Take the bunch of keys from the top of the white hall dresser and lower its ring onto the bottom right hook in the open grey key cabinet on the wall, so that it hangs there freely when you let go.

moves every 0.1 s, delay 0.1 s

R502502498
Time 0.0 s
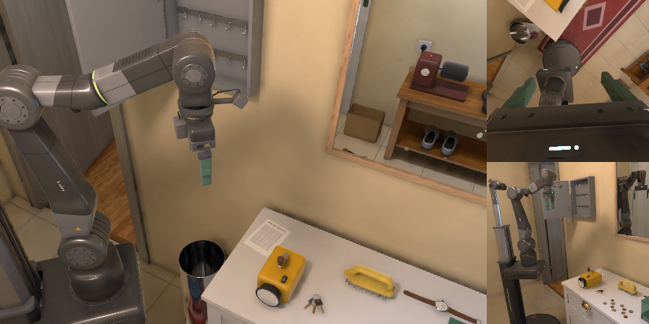C540 R482655428500600500529500404110e398621434

R506505500500499500500
R511510501500497500500
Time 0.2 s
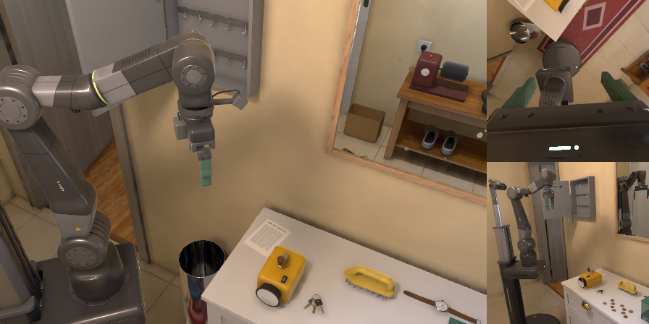C540 R482655428500600500529500404110e398621434

R520518502500495500500
R528526503500492500500
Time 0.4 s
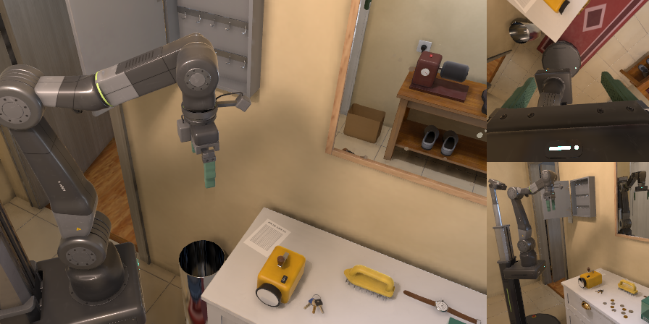C540 R485657428501600500531500405110e399620434

R534533504500490500500
R538537505500488500500
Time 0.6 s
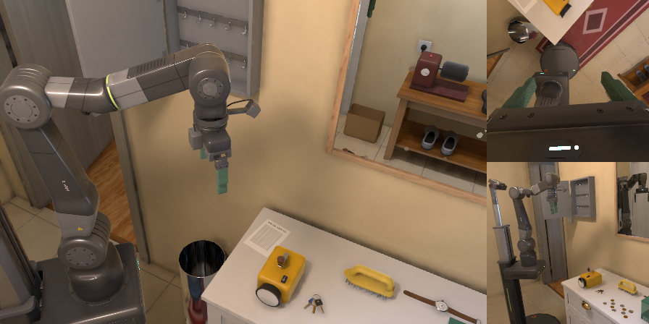C540 R491663429500600500537500407110e403620435

R539540506500487500500
R539540506500486500500
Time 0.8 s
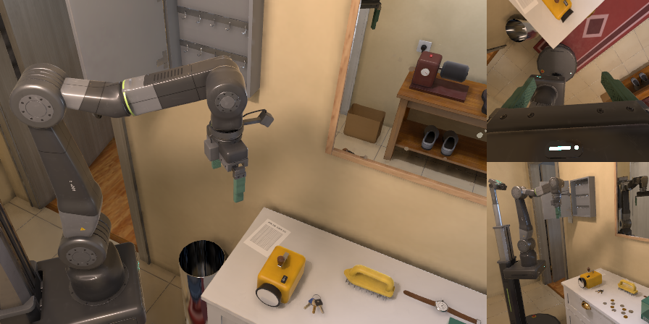C540 R499671431500600500546500411110e410620435

R538540506500485500500
R538541505500485500492
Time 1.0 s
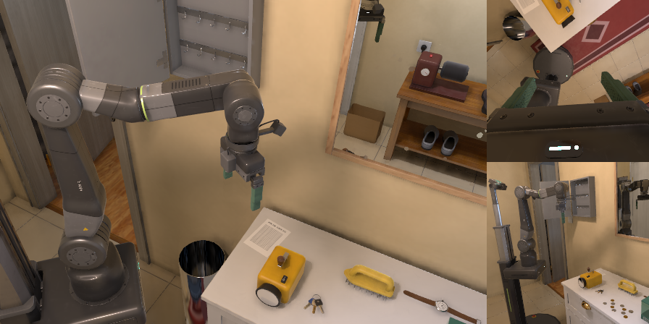C540 R506680432500600500555500416110e417621436

R537541505500485499500
R537541505500485499481
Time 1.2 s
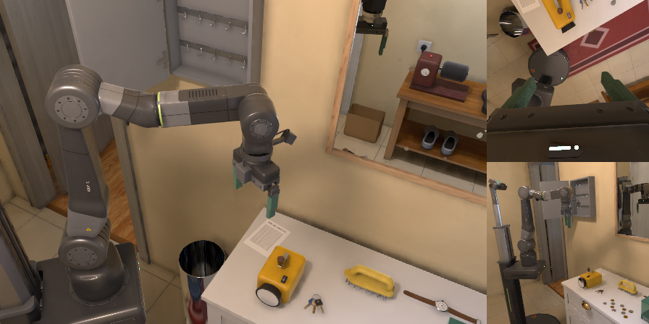C540 R514688433499600500564500423110e425622437

R536542505500484500500
R536543505500484500470
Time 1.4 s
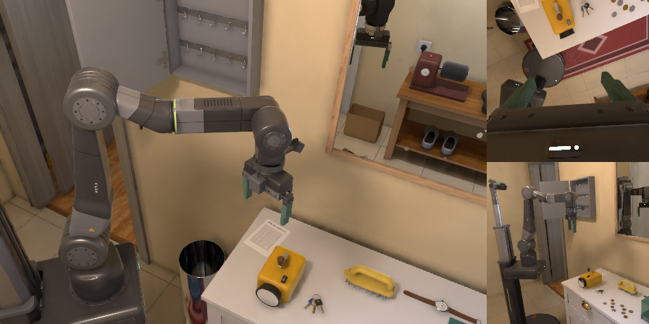C540 R521697435500600500572500431103e433623438

R535544505501484499500
R534544504501484499488
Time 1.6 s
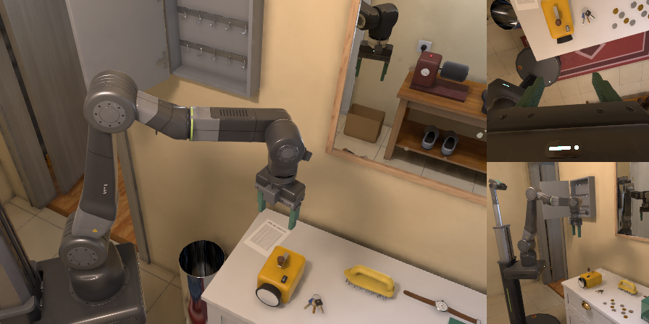C540 R529706436500600500580500440080e442626439

R533544504500484500500
R533545504500484500489
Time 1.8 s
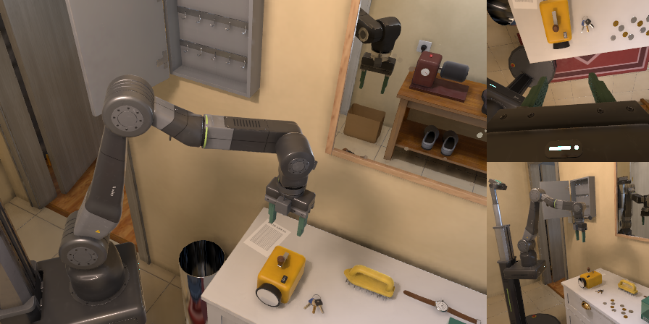C540 R535715437500600500587500450068e450629440

R531546504500483499500
R530547504500484499489
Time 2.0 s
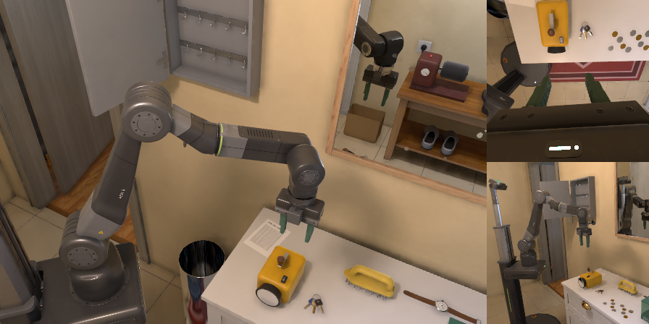C540 R542725438499600500592501461057e459633441

R529547504500484499500
R528549503500484500489
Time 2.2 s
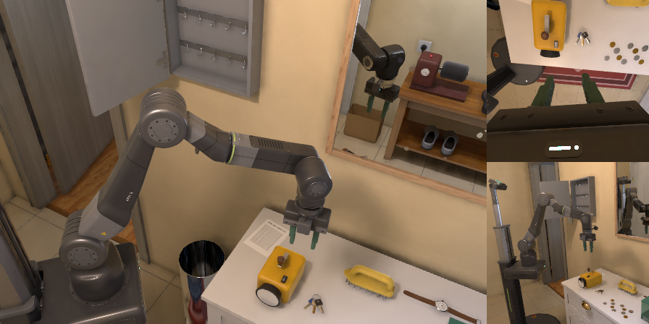C540 R548734439500600500596500472046e466638443

R526549503500485500500
R524550503500485500500
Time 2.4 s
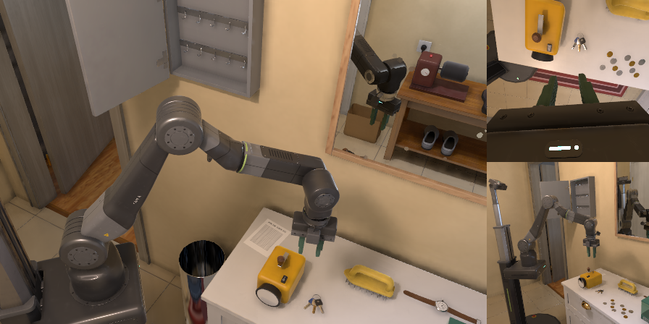C540 R553745440499600500599501484035e474643444

R522551503500485499500
R521552503500486499500
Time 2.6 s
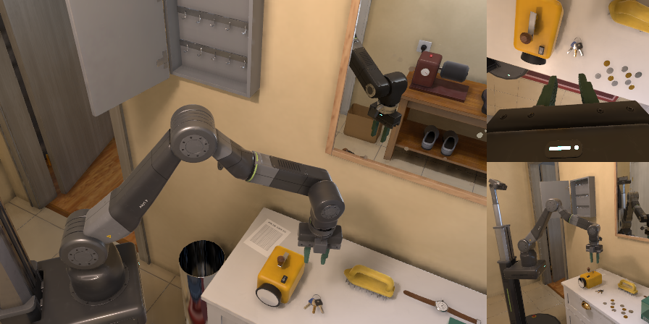C540 R558755441499600500600501495035e481650445

R519552502500487499500
R517553502500487500500
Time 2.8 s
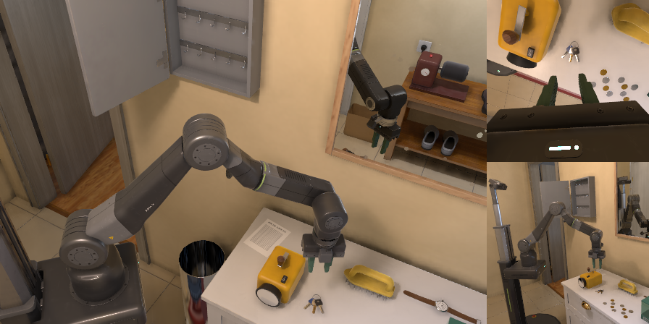C540 R562766442500600500600500505035e488656446

R514553501500488500500
R511552501500489500500
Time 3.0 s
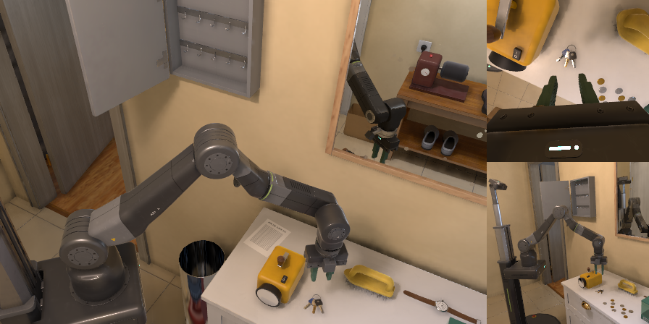C540 R565777442499600499599501515035e494664447

R508546500500492499500
R505539500
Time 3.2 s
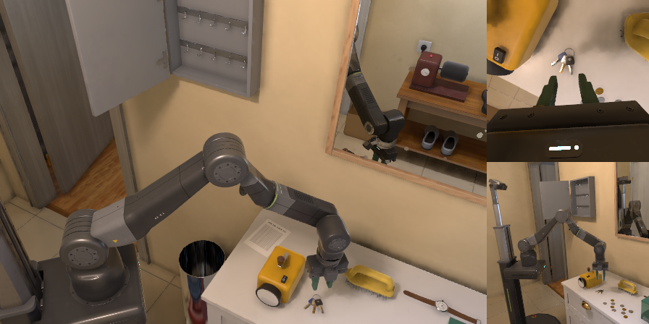C540 R567788443499600499597501522035e498671448

R503530500
R503522500
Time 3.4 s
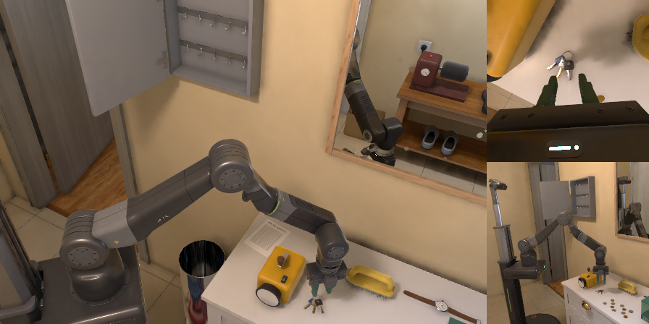C540 R567795443500600499597500524035e501676448

R502513499
hold
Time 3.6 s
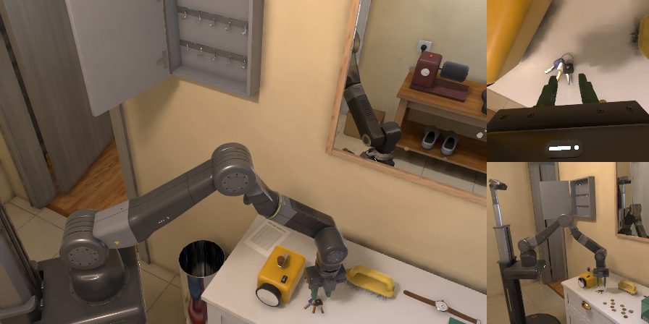C540 R567799443500600499597500524035e503679448

hold
hold
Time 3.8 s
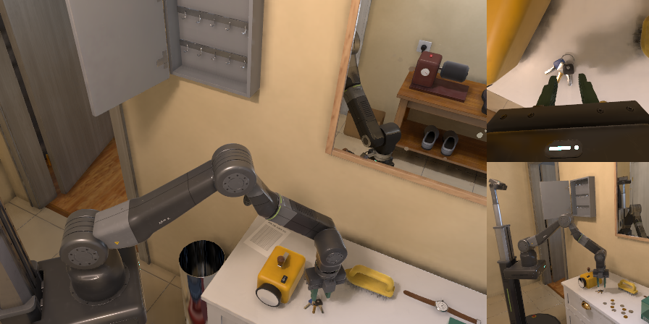C540 R567799443500600499597500524035e503680448

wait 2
R503502500
R504503499
R504504499
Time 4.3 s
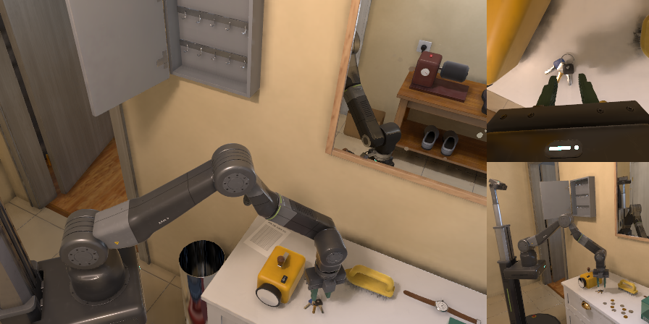C540 R567799443501600499597500524035e503680448

hold
hold
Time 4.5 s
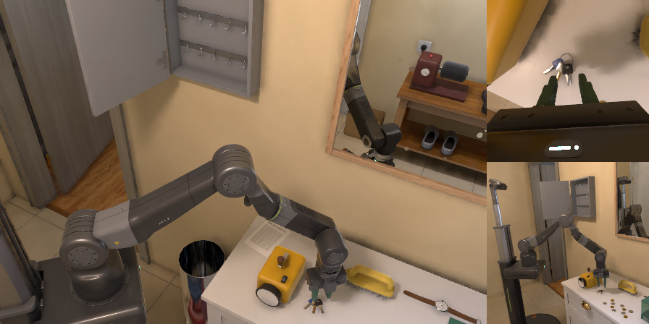C540 R568799442500600499597500524035e504680448

R501510500
R501518501
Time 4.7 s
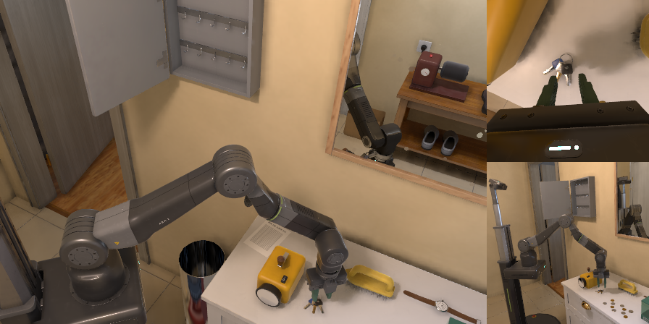C540 R568799442500600499597500524035e504680448

R501522502501500501500
R502520502
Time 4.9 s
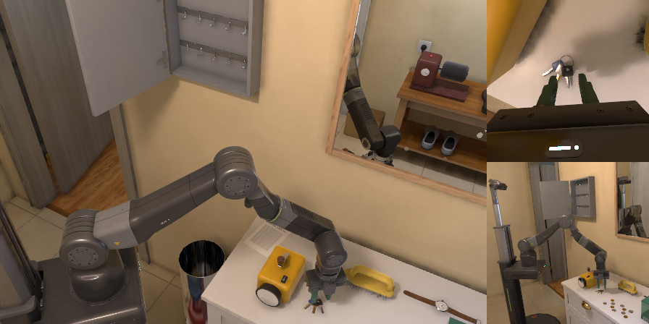C540 R568803443500600499597500524035e505683449

R502515500
R502511500
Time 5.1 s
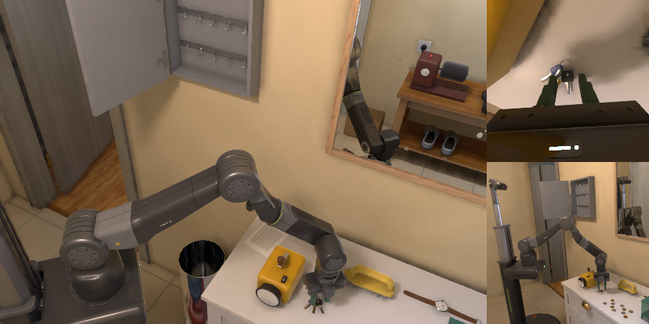C540 R568807443500600500597500524035e506685449

R502506499
hold
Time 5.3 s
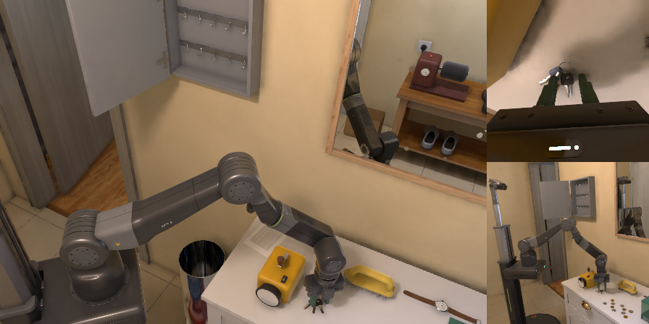C540 R568808443500600500597500524035e506687449

hold
R501505499500500500465
hold
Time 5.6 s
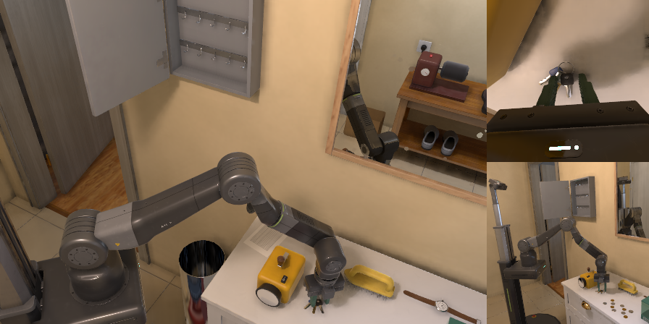C540 R568808443500600500597500524035e507687449

hold
hold
hold
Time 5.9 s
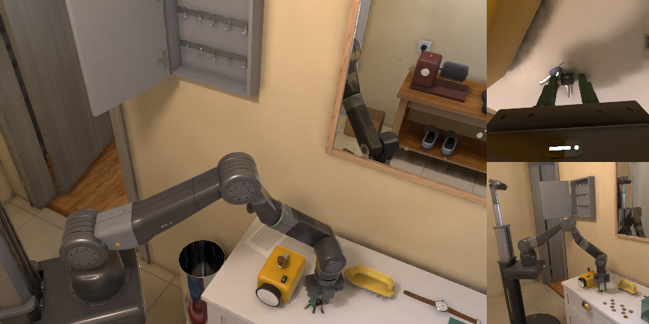C540 R568808443500600500597500524027e507687449

hold
hold
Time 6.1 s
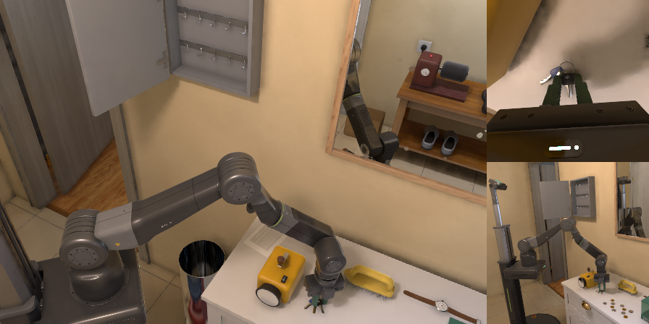C540 R568808443500600500597500524022e507687449

hold
R502495499500500499500
R503483499
R502467501500500498500
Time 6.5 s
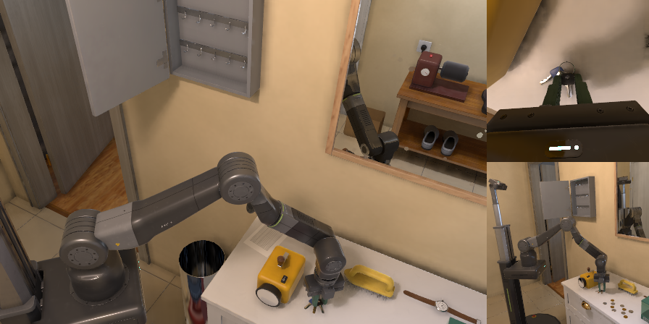C540 R568808443500600500597500524022e506686449

R498458502500500497500
R495451505497502495500
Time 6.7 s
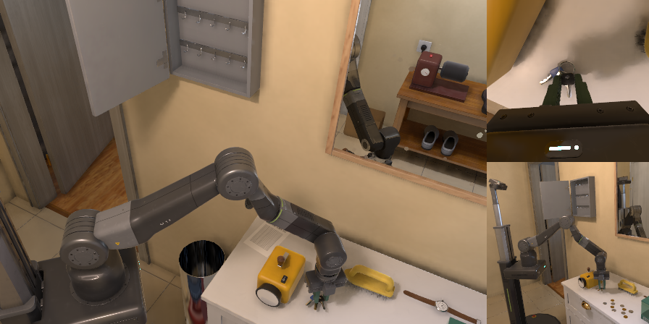C540 R568801443502600500597498524022e504681449

R491449507493505494500
R488449510490508493500
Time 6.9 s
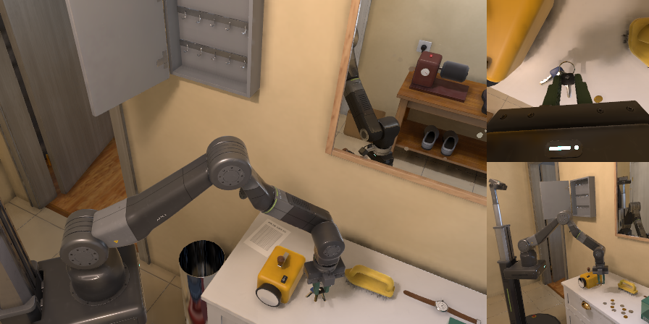C540 R567790444506600499597495523022e499672449

R485451512489510492500
R483453515489510490500
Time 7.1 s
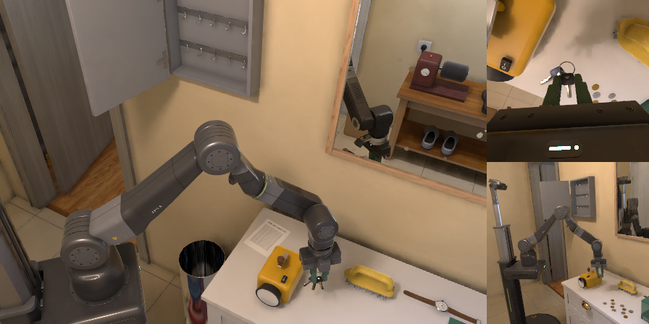C540 R564779447511599491598491518022e492662452

R482454517490509487500
R480455518492508486500
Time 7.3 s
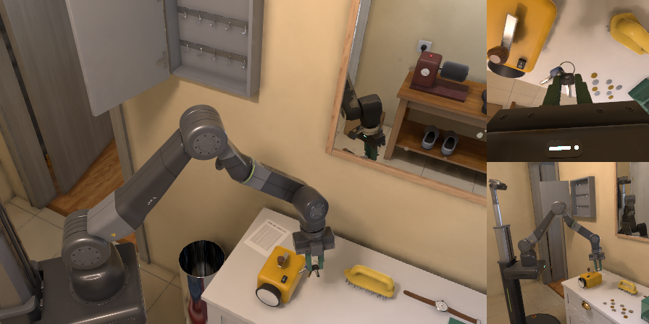C540 R560768450517597482598485511022e484654456

R479456520494508484500
R479458522496507483500
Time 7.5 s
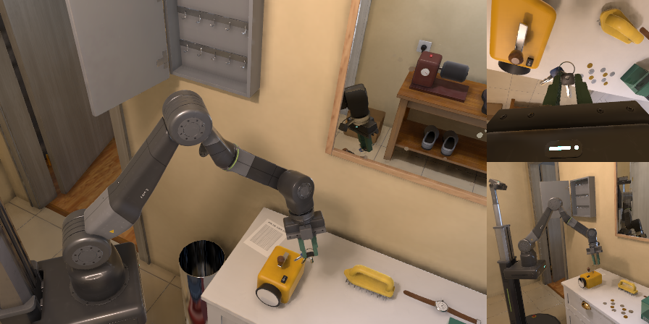C540 R555758454526593475596475507022e474646458

R478460523499506482500
R479462523502505482500
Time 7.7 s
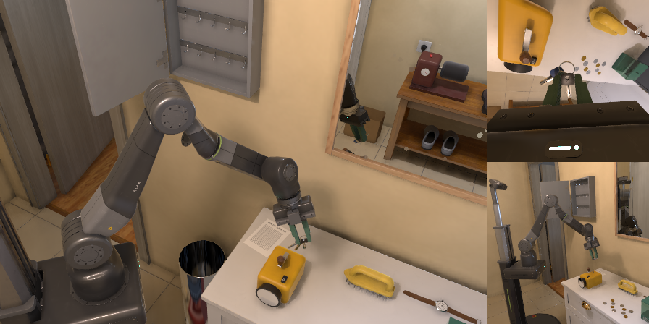C540 R550749458537588470593462503022e465640459

R479463524504504482500
R480465525506502483500
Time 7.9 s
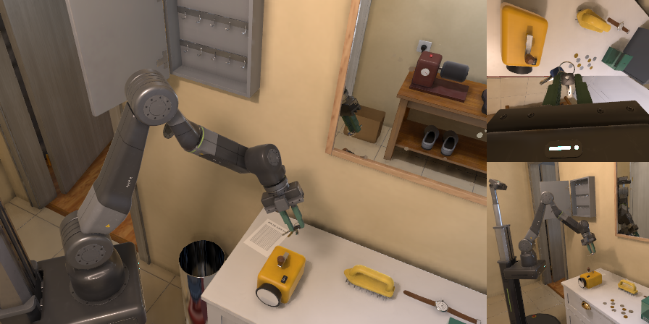C540 R545740464547583470587450499022e455634459

R480467525508501483500
R480469525511501484500
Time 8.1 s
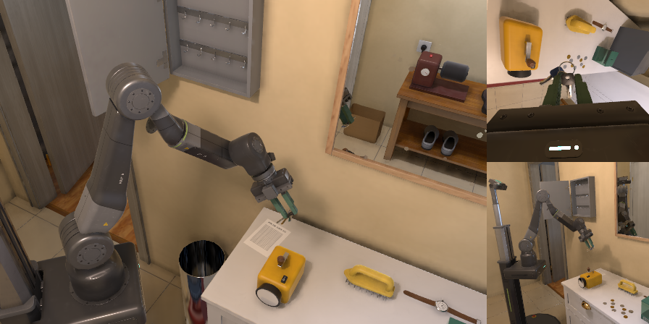C540 R540732469557577472579439496022e447630457

R481470525512500485500
R481471525513499486500
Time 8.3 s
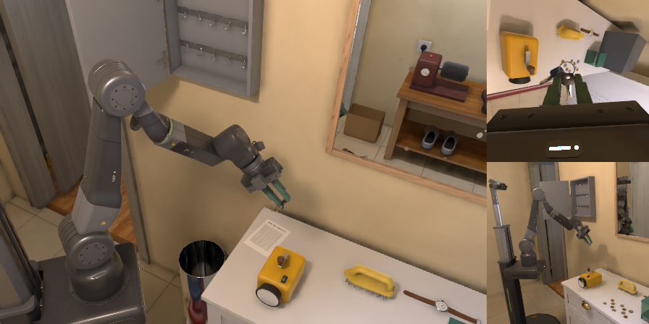C540 R535725475566571477571431490022e439626455

R481472525514499486500
R482473525515498488500
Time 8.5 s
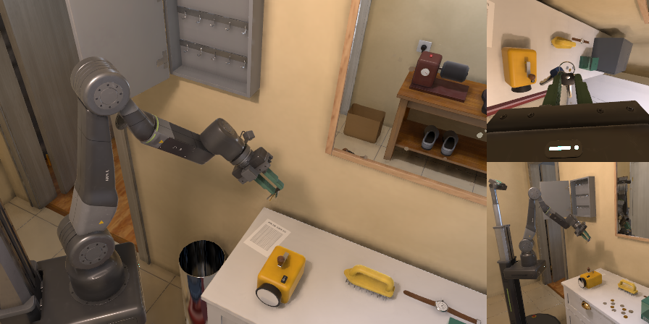C540 R531718480574566484564425484022e431624451

R482473525516497489500
R482474526517497490500
